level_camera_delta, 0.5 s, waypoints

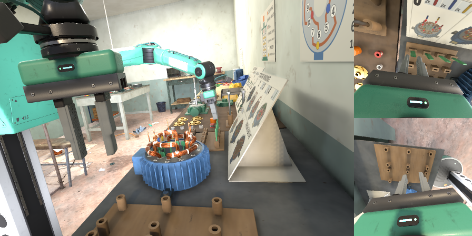R -125 90 263, 1 100 0, -100 1 -4, 32. L 145 229 899, 13 99 -4, -23 -1 -97, 21. Base. Camera 1122, -3 23 97, 99 13 0

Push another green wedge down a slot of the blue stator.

R500499500500500499500 L500508500500500500500 B500500500
